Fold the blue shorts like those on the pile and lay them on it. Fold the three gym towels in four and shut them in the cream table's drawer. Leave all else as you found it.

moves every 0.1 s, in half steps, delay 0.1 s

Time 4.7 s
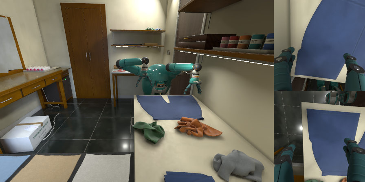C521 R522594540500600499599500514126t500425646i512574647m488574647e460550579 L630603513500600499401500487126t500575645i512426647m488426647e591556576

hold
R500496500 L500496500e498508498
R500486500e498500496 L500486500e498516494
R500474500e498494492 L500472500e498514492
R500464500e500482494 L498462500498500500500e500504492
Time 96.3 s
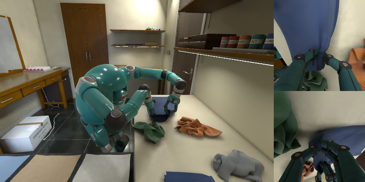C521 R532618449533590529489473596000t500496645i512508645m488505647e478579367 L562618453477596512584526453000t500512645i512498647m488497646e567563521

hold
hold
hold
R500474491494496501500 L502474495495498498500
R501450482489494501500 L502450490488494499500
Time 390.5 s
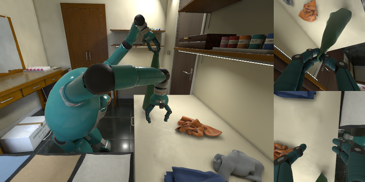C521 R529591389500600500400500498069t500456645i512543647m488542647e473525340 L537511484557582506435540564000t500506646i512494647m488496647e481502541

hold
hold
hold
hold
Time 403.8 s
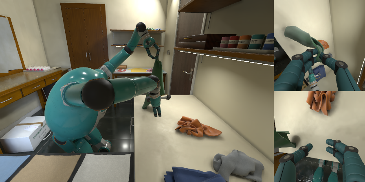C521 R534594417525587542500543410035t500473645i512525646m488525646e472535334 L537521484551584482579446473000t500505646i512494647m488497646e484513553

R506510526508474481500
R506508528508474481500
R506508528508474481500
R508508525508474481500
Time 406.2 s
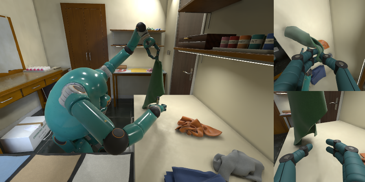C521 R543606455530528591595495470035t500473645i512525646m488525646e481587342 L537521484551584482580446473000t500505646i512494647m488497646e484513553

R508512529510486469500
R509512531512486469500
R506512530510488473500
R503508518505494484500
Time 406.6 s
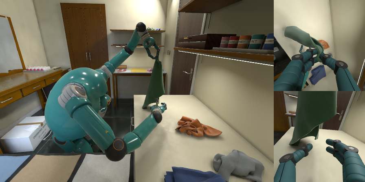C521 R545609462525515596595476479035t500473645i512525646m488525646e479605352 L537521484551584482580446473000t500505646i512494647m488497646e484513553

R502502506502498494500
hold
hold
hold
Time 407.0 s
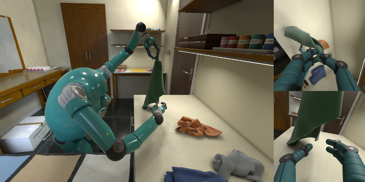C521 R546610464523511597593469482035t500473645i512525646m488525646e478610356 L537521484551584482580446473000t500505646i512494647m488497646e484513553

hold
R499502518e503510516
R501502538e507516534
R502502546
R504502544
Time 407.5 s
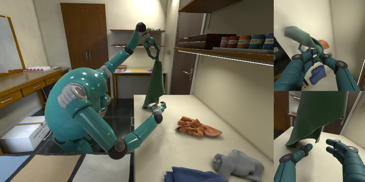C521 R546610469522511597593469482035t500473645i512525646m488525646e479612359 L537521484551584482580446473000t500505646i512494647m488497646e484513553

R504504544
R504504544
R502502544
R501502540
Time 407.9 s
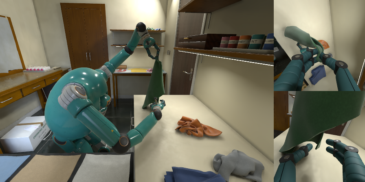C521 R547611479522511597593469482035t500473645i512525646m488525646e482612367 L537521484551584482580446473000t500505646i512494647m488497646e484513553

R502502524
R501500508
hold
R500500500
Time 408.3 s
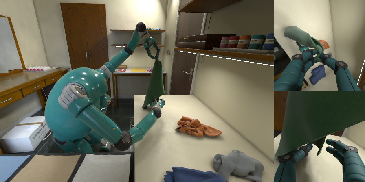C521 R547611483522511597593470482035t500473645i512525646m488525646e484612371 L537521484551584482580446473000t500505646i512494647m488497646e484513553

hold
hold
hold
hold
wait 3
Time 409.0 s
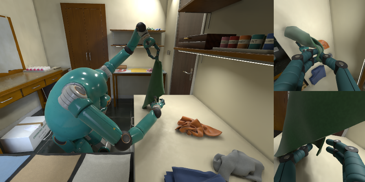C521 R547611483523511597593469482035t500473645i512525646m488525646e484612371 L537521484551584482580446473000t500505646i512494647m488497646e484513553

hold
hold
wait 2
R500500502t500505500i500496500m500496500
R502500504
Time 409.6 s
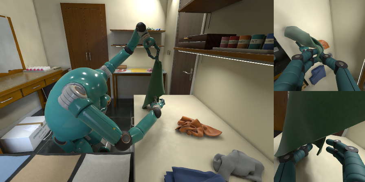C521 R547611483523511597593469482035t500473645i512525646m488525646e484612371 L537521484551584482580446473000t500505646i512494647m488497646e484513553

R502500504
R502500504t500505500i500496500m500496500
Ri500496500m500496500
Rt500504500m500496500
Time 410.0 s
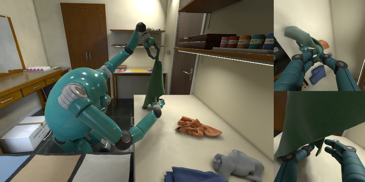C521 R547611484523511597593469482024t500480645i512521646m488521646e484612372 L537521484551584482580446473000t500505646i512494647m488497646e484513553

Rt500504500i500496500m500496500
Rt500504500i500496500m500496500
Rt500504500m500496500
Rt500504500i500496500m500496500
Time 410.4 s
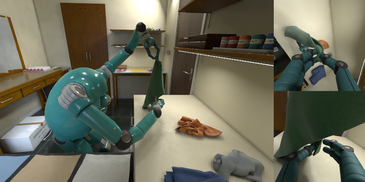C521 R547611484523511597593469482015t500484645i512516646m488516646e484612372 L537521484551584482580446473000t500505646i512494647m488497646e484513553

Rt500504500i500496500m500496500
Rt500504500i500496500m500496500
Rt500504500i500496500m500496500
Rt500504500i500496500m500496500
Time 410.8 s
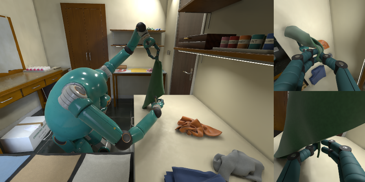C521 R547611484523511597593469482006t500489645i512512646m488512646e484612372 L537521484551584482580446473000t500505646i512494647m488497646e484513553

Rt500504500i500496500m500496500
Rt500505500i500496500m500495500
Rt500506500i500495500m500495500
Rt500502499i500494499m500494499
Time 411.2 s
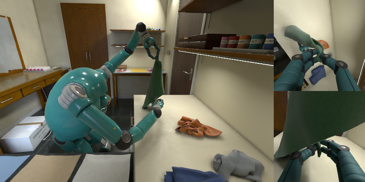C521 R547611484523511597593469482002t500491647i512510647m488510647e484612372 L537521484551584482580446473000t500505646i512494647m488497646e484513553

Ri500493499m500492499
Ri500492499
Ri500492499m500492499
Rt500510496i500493497m500492497
Rt500522490i500485492m500484492
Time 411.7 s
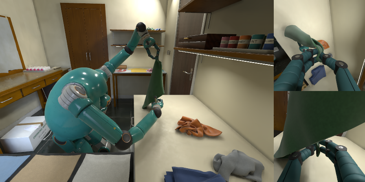C521 R547611484523511597593469482002t500488647i512507648m488506648e484612372 L537521484551584482580446473000t500505646i512494647m488497646e484513553

Rt500532482i500478487m500477487
Rt500534480i500475486m500475485
Rt500533479
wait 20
R499494484 L497506506498502500500
R497488468 L495512512496504500500
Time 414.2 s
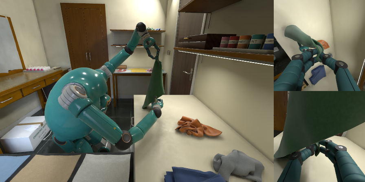C521 R547611484523511597593469482000t500489647i512506648m488505648e484612372 L537521484551584482580446473000t500505646i512494647m488497646e484513553

R497488462 L495512514496504498500t500473482i500523487m500520488
R495486464 L495512512496504498500t500475485i500521489m500518490
R495486462 L495514514496502500500t500480489i500517492m500514493
R497486462 L495514514496502502500t500485492i500513494m500511495
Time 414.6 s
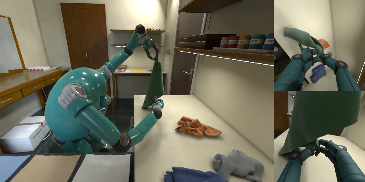C521 R547608477523511597593469482000t500489647i512506648m488505648e482611365 L536523487551583478578444472000t500505646i512494647m488497646e482516558

R497488462 L495512514494504500500
R497486464 L493514515t500484492
R497486464 L493514515496504500500
R495486462 L495514514494504500500
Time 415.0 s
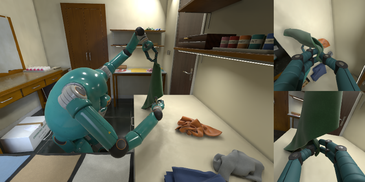C521 R546606470523511597593469482000t500489647i512506648m488505648e480610359 L535526490551582475578444473000t500506646i512493648m488497646e480519562

R495482464496500504500 L497514514
R496474470491502509500e509450457 L497516516496502498500
R494472472489504511500 L499516516494504498500
R494474470487504513500 L499518518494504498500
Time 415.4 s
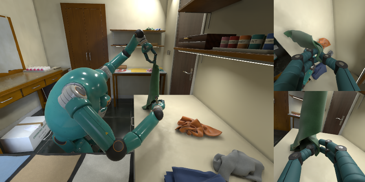C521 R545601461523515596594472482000t500489647i512506648m488505648e479604352 L534530493550581471577442473000t500506646i512493648m488497646e476522567

R496472470487502513500 L499516516496504498500
R496472470487502511500 L499516516496502498500
R494474470489502511500 L499516516496502498500
R494472470489502511500 L499516518496504496500
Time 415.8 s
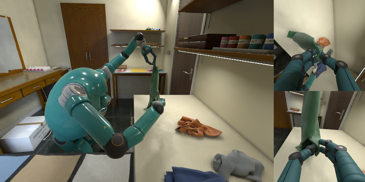C521 R543596455524526594596478482000t500489647i512506648m488505648e481592344 L535533497551579466576440473000t500506646i512493648m488497646e472526572

R494472472487502511500 L499516518494504497500
R496472472487504511500 L497516518494502498500
R496472470487504511500 L497516516496502498500
R494472470489502513500 L499516516496504498500
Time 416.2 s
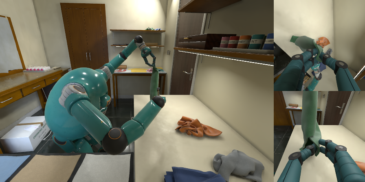C521 R542590448523536590597485481000t500489647i512506648m488505648e481581339 L534537501552577462574438474000t500506646i512493648m488497646e467529576

R494472472489502513500 L499516516494504498500
R496470472487502509500 L499518516494502498500
R494466476482502503500 L501520516494502495500
R493460483478500498500 L503520514491504493500
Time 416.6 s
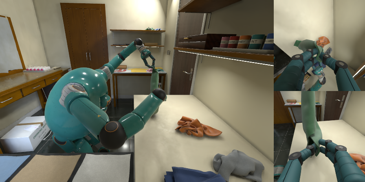C521 R541584442522546586598491480000t500489647i512506648m488505648e480572336 L534541504552574458572436475000t500506646i512493648m488497646e462532580

R493456487476498496500 L501520514491504493500
R493456489476498496500e504442504 L501518514491502493500
R495456486478500496500 L503520512491502493500
R493456487476500496500 L503520512489502491500
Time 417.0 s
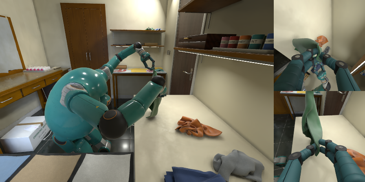C521 R539575438523560577597486482000t500489647i512506648m488505648e481560336 L535545507555569452568430478000t500506646i512493648m488497646e454535584

R493458487475498494500 L503520512489502491500
R493456487475498494500i500476486 L503520512489502493500
R493456487476500496500 L501520512491502493500
R493456487476500496500 L501520512491502493500
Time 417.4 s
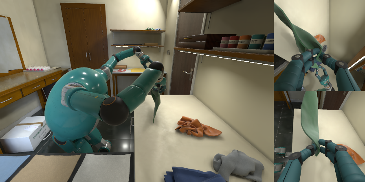C521 R538567435525570567597480485000t500489647i512506648m488505648e482550339 L536548509558562447564425482000t500506646i512493648m488496646e447536586

R493456487478500496500t500533480 L501520512491504493500
R493460489480500496500 L503518512491502493500
R495476492486498497500 L503512508494500495500
hold
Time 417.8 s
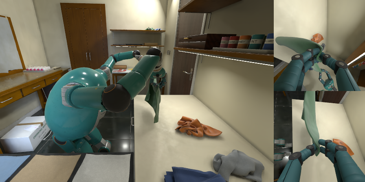C521 R536557432527581552596474490000t500489647i512505647m488505648e484540343 L537553512560554442559420486000t500506646i512493648m488496647e441538587

hold
hold
hold
hold
